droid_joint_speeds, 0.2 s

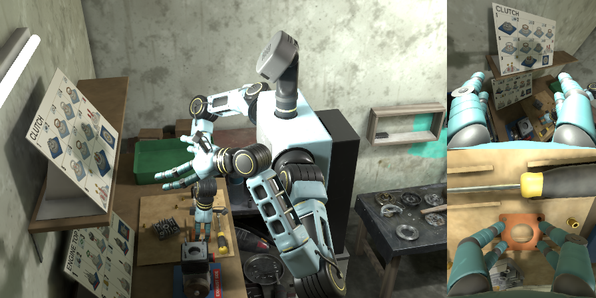R joints 62 46 -121 112 35 -55 8, 312 -180 33, 14 -1 -99, 10 99 1, 51, tips 19 -33 131, 19 34 131, -19 34 131, -19 -33 131. L joints 11 70 41 143 -80 68 -58, 385 203 639, 74 -59 -32, -54 -81 23, 112, tips 19 66 131, 19 -66 131, -19 -66 131, -19 66 131. Torso joints 865. Base. Camera 399 1167 1305, -11 -83 -55, -99 16 -3

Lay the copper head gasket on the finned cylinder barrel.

[0.12, 0.12, 0.03, 0.24, 0.08, -0.14, -0.04, 0.68, 0.000, 0.000, 0.000, 0.000, 0.000, 0.000, 0.000, 0.000, 0.000, 0.000, 0.000, 0.000, 0.00, 0.00, 0.00, 0.00, 0.00, 0.00, 0.00, 0.00, 0.000, 0.000, 0.000, 0.000, 0.000, 0.000, 0.000, 0.000, 0.000, 0.000, 0.000, 0.000, 0.000, 0.000, 0.000, 0.00]
